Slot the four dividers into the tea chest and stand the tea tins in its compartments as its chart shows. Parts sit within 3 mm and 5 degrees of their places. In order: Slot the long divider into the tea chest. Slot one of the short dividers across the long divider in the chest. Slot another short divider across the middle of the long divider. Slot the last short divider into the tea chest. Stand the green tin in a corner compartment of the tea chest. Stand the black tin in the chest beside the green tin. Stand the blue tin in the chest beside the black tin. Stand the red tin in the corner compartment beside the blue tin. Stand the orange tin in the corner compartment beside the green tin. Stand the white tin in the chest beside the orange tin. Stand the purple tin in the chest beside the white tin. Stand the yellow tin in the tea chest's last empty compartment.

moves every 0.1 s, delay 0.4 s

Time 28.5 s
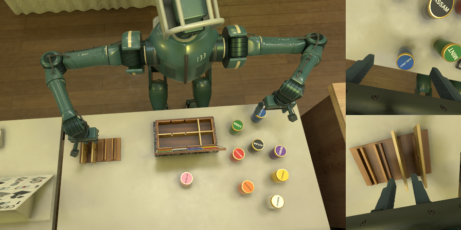C569 R404776322500600500400500495031e375723391 L602758349500600500400500495110e643721408

hold
hold
R500500500500500500478
hold
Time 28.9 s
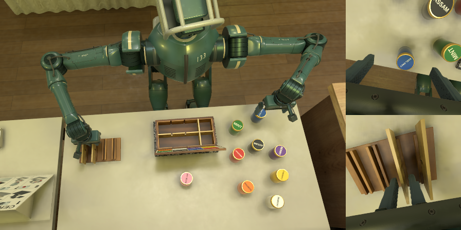C569 R404786322500600500400500496022e375724391 L601758349500600500400500495110e643721408

hold
hold
hold
hold
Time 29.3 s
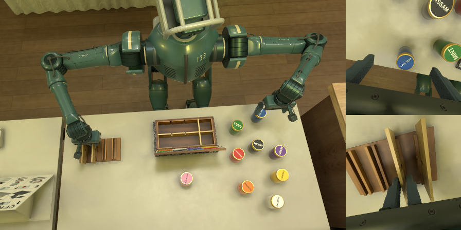C569 R404786322500600500400500496008e375724391 L601758349500600500400500495110e643721408

R501485500
R501468500
R504457501
R508453501499500500500
R516453502
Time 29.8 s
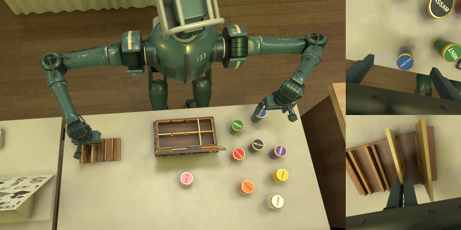C569 R404785322500600500400500496004e375724391 L601758349500600500400500495110e643721408

R524457504
R533464505
R541472507499500500500e507481483
R546482508e509478482
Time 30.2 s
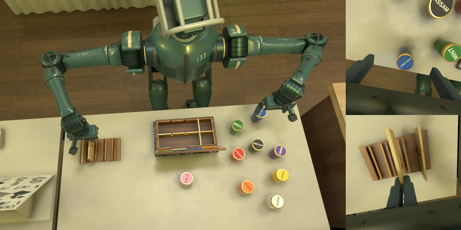C569 R407766322500600499400500496004e375723391 L601758349500600500400500495110e643721408

R549489508
R551495508500499499500
R551499508
R551501508499500499500e519478474
